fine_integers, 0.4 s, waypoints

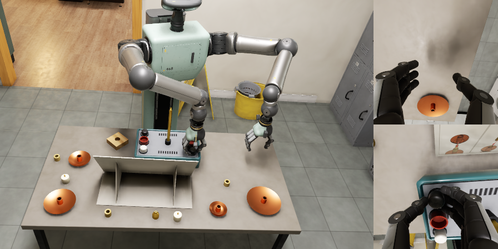R 438 -22 94, -1 1 -100, -33 -94 -1, 30, tips 0 -24 145, 23 19 146, 0 24 146, -23 18 146. L 528 287 121, 0 0 -100, 34 94 0, 71, tips 0 45 145, 23 -43 147, 0 -44 147, -23 -43 147. Base. Camera 1466 -585 1245, -68 34 -65, 37 92 9
43767,-2203,9380,-30899,5262,112,3037,0,-2377,14523,2303,1880,14611,0,2430,14642,-2303,1821,14606,52792,28735,12067,5388,30921,-58,7106,0,4491,14504,2303,-4313,14668,0,-4385,14671,-2303,-4324,14662,0,0,0

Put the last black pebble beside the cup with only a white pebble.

43651,-3888,12767,-30883,5261,105,4519,0,-3212,14478,2303,2964,14614,0,3315,14655,-2303,3005,14609,53956,38880,10783,5379,30917,-44,7122,0,4533,14504,2303,-4347,14669,0,-4349,14670,-2303,-4372,14659,-8,9,2
